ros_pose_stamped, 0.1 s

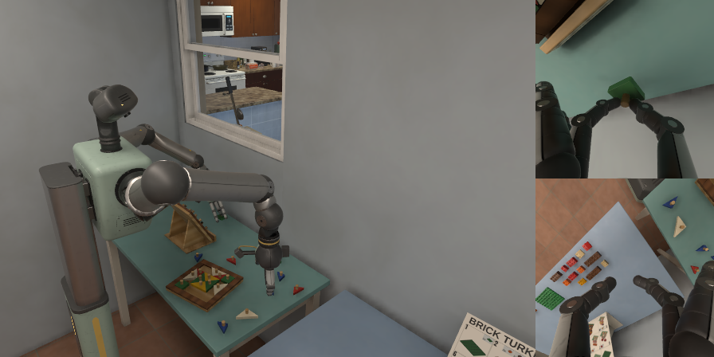R 299 -541 345, 0 -1 -100, 50 87 -1, 24, tips 0 -21 145, 23 103 129, 0 20 147, -23 103 129. L 633 329 90, 28 -24 -93, 47 88 -8, 10, tips 0 15 145, 23 -98 133, 0 -13 147, -23 -93 137. Base. Camera -247 -1267 1091, 55 73 -41, 80 -59 1
right_pose: {position: {x: 0.2986, y: -0.5412, z: 0.3446}, orientation: {x: 0.259, y: 0.966, z: -0.004, w: 0.001}}
right_gripper: {position: 0.0237}
right_thumb: {thumb_x: 0.0000, thumb_y: -0.0215, thumb_z: 0.1446}
right_index: {index_x: 0.0230, index_y: 0.1027, index_z: 0.1291}
right_middle: {middle_x: 0.0000, middle_y: 0.0199, middle_z: 0.1467}
right_ring: {ring_x: -0.0230, ring_y: 0.1027, ring_z: 0.1291}
left_pose: {position: {x: 0.6332, y: 0.3292, z: 0.0896}, orientation: {x: 0.234, y: 0.954, z: -0.084, w: 0.165}}
left_gripper: {position: 0.0101}
left_thumb: {thumb_x: 0.0000, thumb_y: 0.0151, thumb_z: 0.1447}
left_index: {index_x: 0.0230, index_y: -0.0980, index_z: 0.1333}
left_middle: {middle_x: 0.0000, middle_y: -0.0128, middle_z: 0.1465}
left_ring: {ring_x: -0.0230, ring_y: -0.0930, ring_z: 0.1371}
base: {forward: 0.0000, left: 0.0000, turn_left: 0.000}

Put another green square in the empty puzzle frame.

right_pose: {position: {x: 0.2988, y: -0.5417, z: 0.3444}, orientation: {x: 0.259, y: 0.966, z: -0.003, w: 0.001}}
right_gripper: {position: 0.0242}
right_thumb: {thumb_x: 0.0000, thumb_y: -0.0218, thumb_z: 0.1447}
right_index: {index_x: 0.0230, index_y: 0.1027, index_z: 0.1293}
right_middle: {middle_x: 0.0000, middle_y: 0.0203, middle_z: 0.1468}
right_ring: {ring_x: -0.0230, ring_y: 0.1027, ring_z: 0.1293}
left_pose: {position: {x: 0.6271, y: 0.2660, z: 0.0898}, orientation: {x: 0.296, y: 0.937, z: -0.094, w: 0.159}}
left_gripper: {position: 0.0000}
left_thumb: {thumb_x: 0.0000, thumb_y: 0.0134, thumb_z: 0.1445}
left_index: {index_x: 0.0230, index_y: -0.0983, index_z: 0.1332}
left_middle: {middle_x: 0.0000, middle_y: -0.0082, middle_z: 0.1447}
left_ring: {ring_x: -0.0230, ring_y: -0.0976, ring_z: 0.1331}
base: {forward: 0.0000, left: -0.0001, turn_left: 0.000}
